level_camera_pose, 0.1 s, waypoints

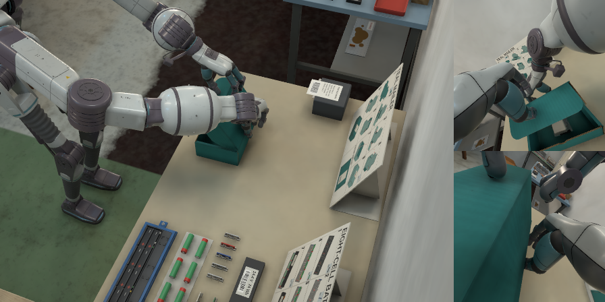R 46 1467 1233, 1 100 -1, 47 0 88, 36, tips 20 30 153, 29 86 154, 6 86 154. L -43 1316 1265, 20 98 -7, -93 21 31, 38, tips 21 -29 153, 30 -87 155, 6 -87 155. Base. Camera 2352, -2 79 61, 100 3 0
R512867558501600499547500588036t500500500i500500500m500500500 L489829566520598493407521531038t500500500i500500500m500500500 B500500500

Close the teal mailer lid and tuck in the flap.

R512867558501600500547500588035t502501500 L486836567524597493407525528038 B501500500
